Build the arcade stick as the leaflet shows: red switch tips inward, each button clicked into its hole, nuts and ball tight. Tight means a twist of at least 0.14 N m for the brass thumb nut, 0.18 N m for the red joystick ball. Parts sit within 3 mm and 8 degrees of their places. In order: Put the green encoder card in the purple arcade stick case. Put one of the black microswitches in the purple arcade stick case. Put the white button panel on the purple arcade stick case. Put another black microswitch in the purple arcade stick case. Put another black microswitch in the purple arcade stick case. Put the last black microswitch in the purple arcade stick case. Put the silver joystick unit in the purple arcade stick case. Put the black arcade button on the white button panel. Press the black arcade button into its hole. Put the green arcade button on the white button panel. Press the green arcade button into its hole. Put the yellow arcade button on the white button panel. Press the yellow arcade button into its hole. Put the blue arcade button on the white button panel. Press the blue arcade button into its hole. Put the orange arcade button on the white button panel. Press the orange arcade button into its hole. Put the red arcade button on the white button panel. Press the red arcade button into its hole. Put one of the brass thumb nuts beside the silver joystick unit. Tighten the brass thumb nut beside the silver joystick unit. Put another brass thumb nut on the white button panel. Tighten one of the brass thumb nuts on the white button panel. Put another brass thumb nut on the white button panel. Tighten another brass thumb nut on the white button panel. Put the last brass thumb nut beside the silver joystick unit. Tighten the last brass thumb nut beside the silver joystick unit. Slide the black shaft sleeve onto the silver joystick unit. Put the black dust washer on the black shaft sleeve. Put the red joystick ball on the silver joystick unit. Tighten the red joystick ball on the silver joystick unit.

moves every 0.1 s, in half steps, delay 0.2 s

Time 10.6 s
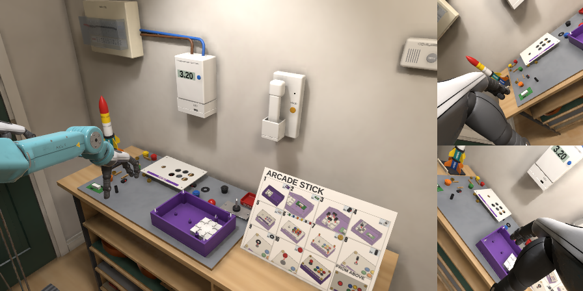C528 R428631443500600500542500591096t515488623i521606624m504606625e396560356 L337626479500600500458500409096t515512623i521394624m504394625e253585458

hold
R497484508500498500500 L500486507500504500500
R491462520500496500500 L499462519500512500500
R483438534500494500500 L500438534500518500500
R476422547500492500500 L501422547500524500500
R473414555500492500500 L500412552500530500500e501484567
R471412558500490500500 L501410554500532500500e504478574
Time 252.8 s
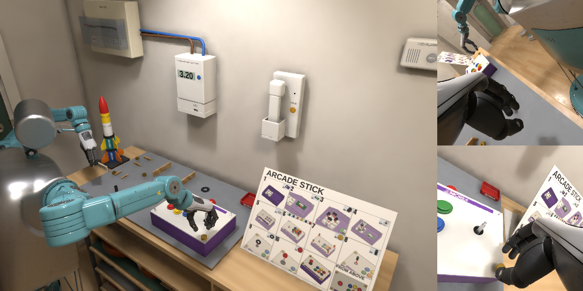C528 R484679453500600500587500548025t515527624i524567625m506567625e414621388 L361675550500600500432500573015t515468624i524438625m506439625e284644597

R470500552500462500500
R468500556500460500500t500499500
R465500558501460503500
R462500563501462503500
R458502570500462500500
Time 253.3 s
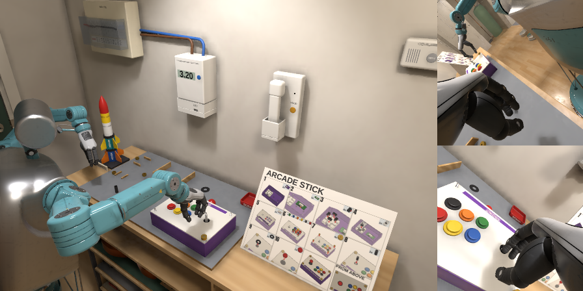C528 R477678465500600499567500574025t515527624i524567625m506567625e420627388 L361675550500600500432500573015t515468624i524438625m506439625e284644597

R455504575500462500500
R449506581500462500500
R445508588502462501500
R443508592502462501500
R444510595500464500500
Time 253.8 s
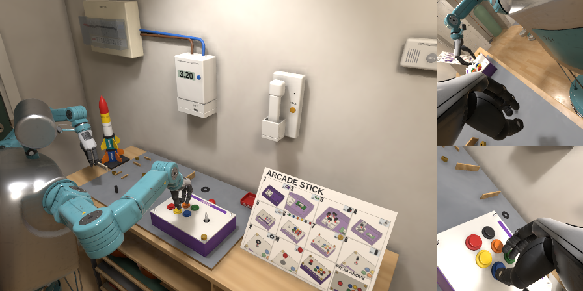C528 R464679485500600499537501593025t515526624i524567625m506567625e435635396 L361675550500600500432500573015t515468624i524438625m506439625e284644597

R443512596500466500500
R443512596502466501500i500501500m500501500e578640630
R442512598502468501500e556614640
R439512599500468500500e536578638
R440514597500470500500
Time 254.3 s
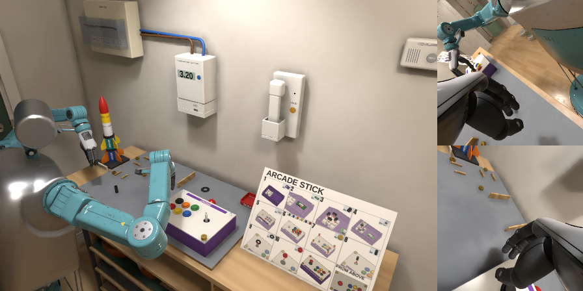C528 R449682510500600500505500600026t515526624i524567625m506567625e455665425 L362675550500600500432500573015t515468624i524438625m506439625e284644597

R441514595500470500500
R441518595502472501500
R441518595502472501500
R441518595502474501500
R441520595501476498500
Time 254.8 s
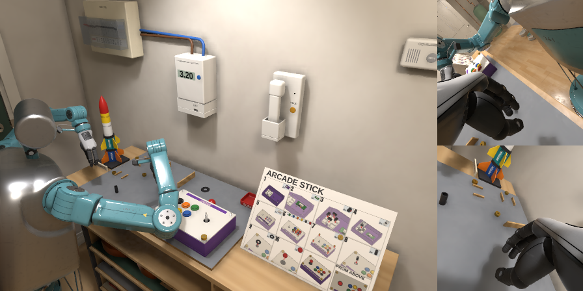C528 R433686536500600499478501597026t515526624i524568625m506568625e456676458 L361675550500600500432500573015t515468624i524438625m506439625e284644597

R442524594501476498500
R502502501500500500500
R501502503
hold
hold
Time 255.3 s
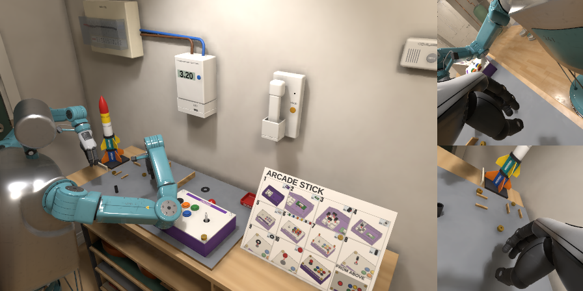C528 R428688544500600499470501595026t515526624i524568625m506568625e455677465 L361675550500600500432500573015t515468624i524438625m506439625e284644597

hold
Re504488493
Re513466482
Re518448473
Re518442473
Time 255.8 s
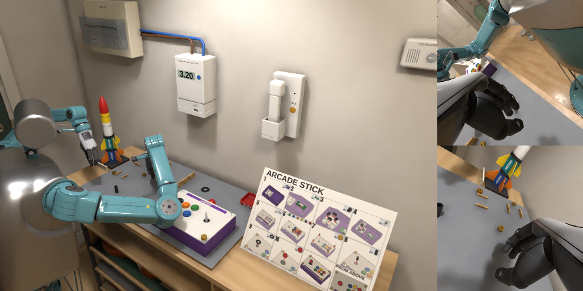C528 R428688545500600499470501595026t515526624i524568625m506568625e456673463 L361675550500600500432500573015t515468624i524438625m506439625e283644597

Re514442476
Re509446480
Re506446481
Re504448484
Re501448489
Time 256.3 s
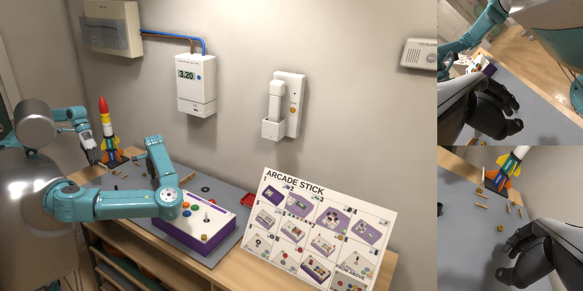C528 R428688545500600499470501595026t515526624i524568625m506568625e460658457 L361675550500600500432500573015t515468624i524438625m506439625e283644597

Re500448488
Re498452492
Re496450491
Re493448496
Re493456496
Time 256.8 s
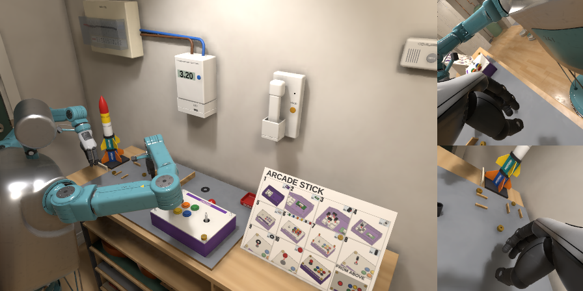C528 R428688544500600499470501595026t515526624i524568625m506568625e459645454 L361675550500600500432500573015t515468624i524438625m506439625e284644597

hold
hold
hold
hold
R498502503t501499500
R484508523500494500500
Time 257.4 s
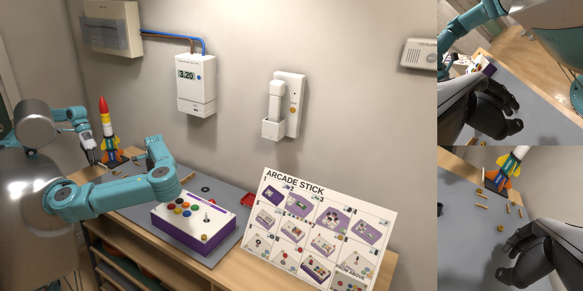C528 R428688545500600499470501595026t515526624i524568625m506568625e459639454 L361675550500600500432500573015t515468624i524438625m506439625e283644597

R469516549500486500500
R458524570500482500500
R450526580502480501500e481504590
R450526580503480499500e475510592
R454524573503482499500e473518584
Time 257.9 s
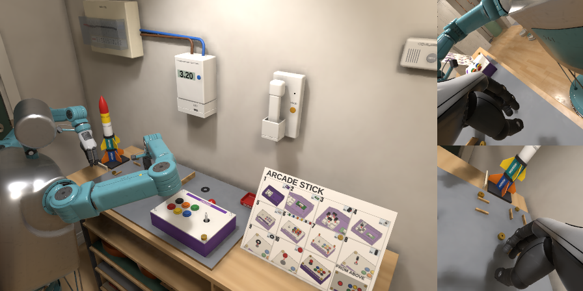C528 R421692556500600499460501592027t515525624i524568625m506568625e456640470 L361675550500600500432500573015t515468624i524438625m506439625e283644597

R467526553502486501500e479518557
R482524531502492501500e487512532
R492516514e494510515
hold
R500500500501500498500
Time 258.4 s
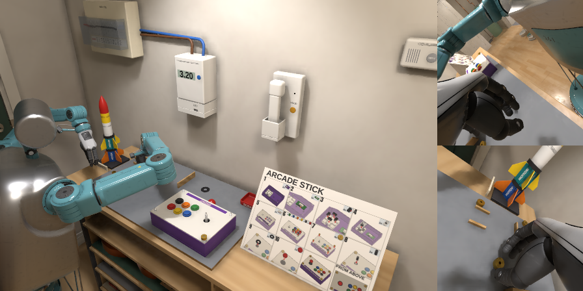C528 R412698570499600499449500586027t515525624i524568625m506568625e451644484 L361675550500600500432500573015t515468624i524438625m506439625e283644597

hold
hold
R500512500
R501522503
R501526503
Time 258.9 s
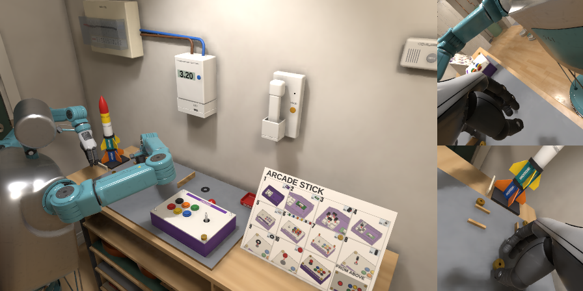C528 R411699570500600500449500586027t515525624i524568625m506568625e451644484 L361675550500600500432500573015t515468624i524438625m506439625e283644597

R501520503
R500512500
hold
hold
Rt500502500i500498500m500497500
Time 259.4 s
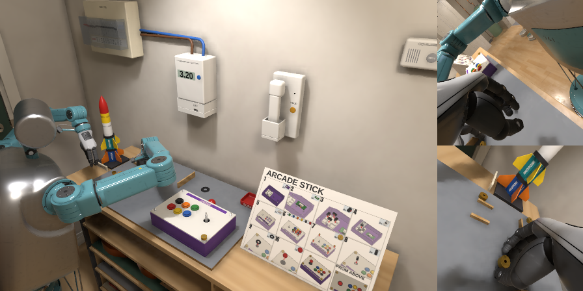C528 R412704571500600500449500586027t515525624i524568625m506568625e451647485 L361675550500600500432500573015t515468624i524438625m506439625e283644597

Rt500505500i500496500m500495500
hold
Rt500504500i500496500m500495500
Rt500504500i500496500m500495500
Ri500496500m500495500
Rt499499500i500496500m501500500
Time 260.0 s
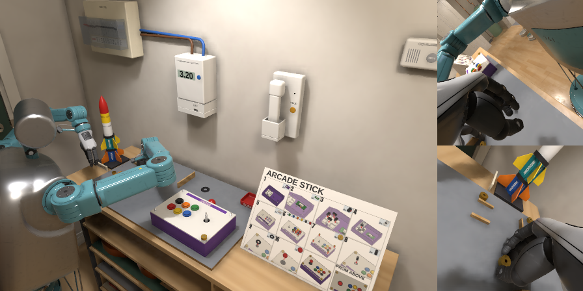C528 R412704571500600500449500586017t516530624i524563625m506562625e451647485 L361675550500600500432500573015t515468624i524438625m506439625e283644597

Rt499501500i500499500m500499499
Rt500507498i499499499m500496498
Rt501514496i499497498m499493497
Rt501512497i499496499
Rm500494498
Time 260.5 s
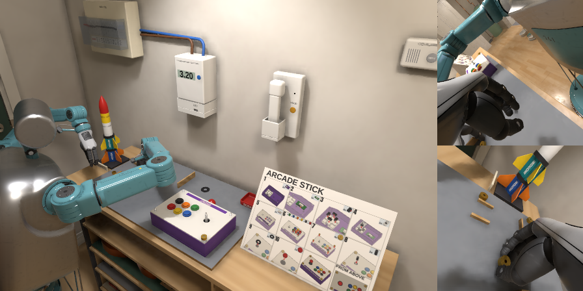C528 R412704571500600500449500586014t515531624i524561625m506560625e451647485 L361675550500600500432500573015t515468624i524438625m506439625e283644597

hold
hold
hold
R501476498500498500500
R503452490500494500500
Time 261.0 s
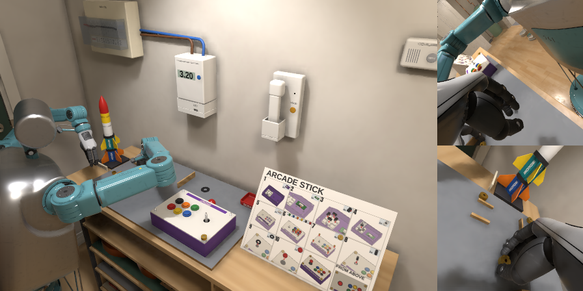C528 R412704571500600500449500586013t516532624i523561625m507560625e451647485 L361675550500600500432500573015t515468624i524438625m506439625e283644597

R511446465500484500500
R520454437500472500500
R527462425500464500500i499495498e524498442
R526468423499462502500t501512496i499494498m499493497e520500445
R526472423499462502500t501514496m499492497e517504445
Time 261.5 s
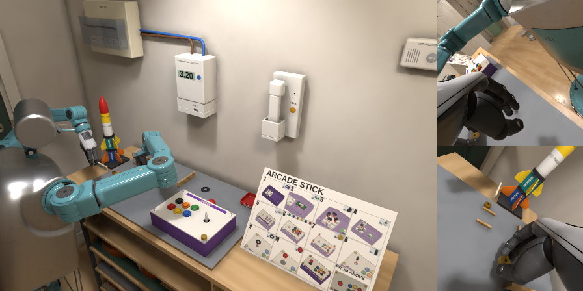C528 R415693562500600500437500577013t516532624i523561625m507560626e455644475 L361675550500600500432500573015t515468624i524438625m506439625e283644597

R527476421499464502500t501515495i499494498
R525478420498464499500i499493498
R526480423498462499500
R526482423497462501500
R527482421497462501500
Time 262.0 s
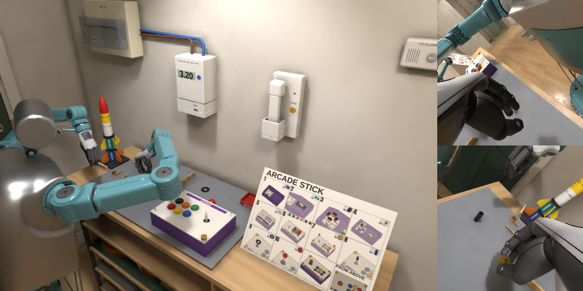C528 R422686541500600501414500552012t516533624i524561625m506560626e459646461 L361675550500600500432500573015t515468624i524438625m506439625e283644597

R527482421500462500500e502496455
R527484421500464500500
R525484420497464501500
R527486421497462501500
R528488424498462499500
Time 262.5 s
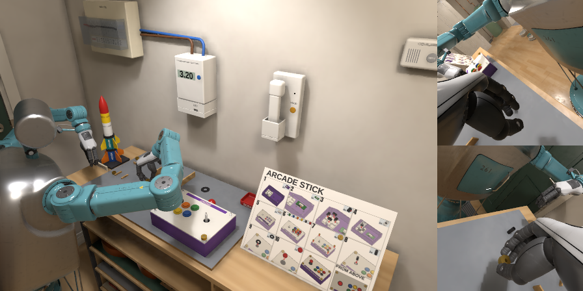C528 R429681520500600501402500520012t516533624i524561625m506560626e460646448 L361675550500600500432500573015t515468624i524438625m506439625e283644597

R526490423498462499500
R525492420498462499500
R527494421497464501500
R526498423497464501500t500513495m500492496
R524504431498466499500
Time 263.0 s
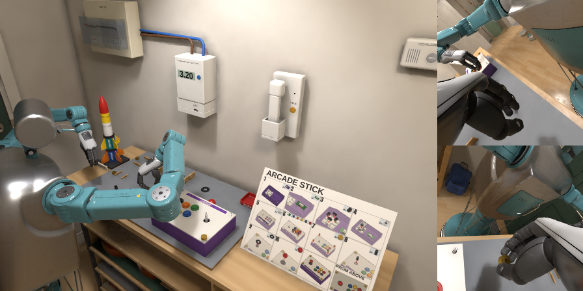C528 R436678499500600501401500486012t516533624i524561625m506560626e459648437 L361675550500600500432500573015t515468624i524438625m506439625e283644597

R517516450498476499500
R511524469498486499500e495504476
R503518486e497498489
R502506497
hold
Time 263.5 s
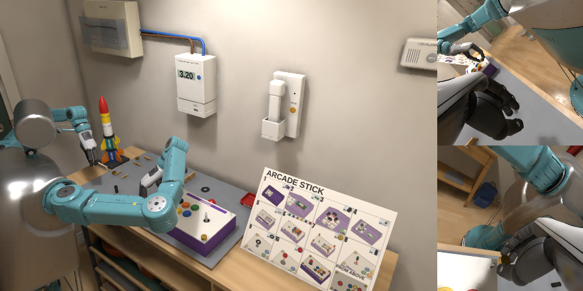C528 R441681485500600500407500464012t516532624i524560625m506559625e457649430 L361675550500600500432500573015t515468624i524438625m506439625e283644597

R500500500499498502500
hold
R500500500500500500500
R500502500
R500510500
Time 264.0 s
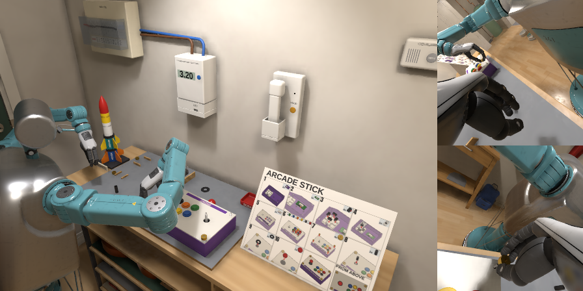C528 R441681485500600500407500464012t516532624i524560625m506559625e458649430 L361675550500600500432500573015t515468624i524438625m506439625e283644597

R500516500
R498518499
R500518500
R500518500
R500516500
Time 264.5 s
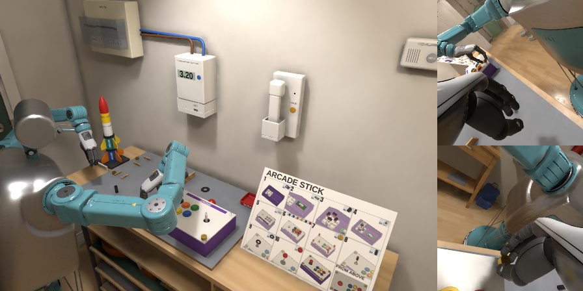C528 R441685485500600500407500464012t516532624i524560625m506559625e457650430 L361675550500600500432500573015t515468624i524438625m506439625e283644597

hold
R500502500
R500502500t499515496m500494498
hold
R500502500500508500500
R500502500500542500500
R500502500500580500500
